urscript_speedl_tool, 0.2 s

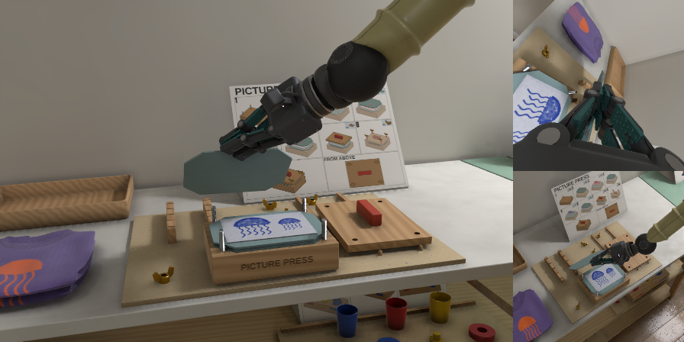R -39 169 792, -78 52 36, -12 -68 72, 2. Base. Camera 376, -1 26 97, 100 4 0

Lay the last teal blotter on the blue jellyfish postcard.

speedl(in_tool([0.053, -0.173, -0.175, -0.51, -0.14, -0.49]), a=5)
rq_move(255)
set_base([0.000, 0.000, 0.00])
